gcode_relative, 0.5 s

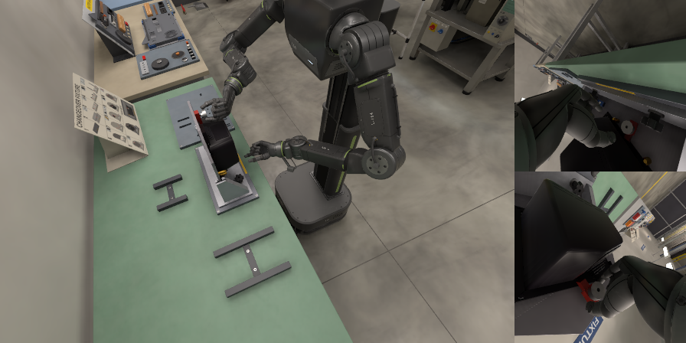R 500 35 1176, 100 0 0, 0 95 -31, 22, tips 13 15 104, 12 64 106, 5 37 63, -9 34 55, -18 33 50. L 407 111 963, 100 1 5, -4 88 47, 27, tips 13 -12 104, 13 -66 105, 6 -36 63, -8 -34 56, -17 -33 50. Base. Camera 522 691 1701, -13 -56 -82, -92 38 -11

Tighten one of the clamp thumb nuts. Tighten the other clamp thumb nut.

T1 G91 G1 X0.0 Y0.0 Z0.0 A0.0 B0.0 C0.0 S22.7
T2 G91 G1 X58.4 Y-0.7 Z-0.6 A0.9 B-0.3 C-0.3 S26.6
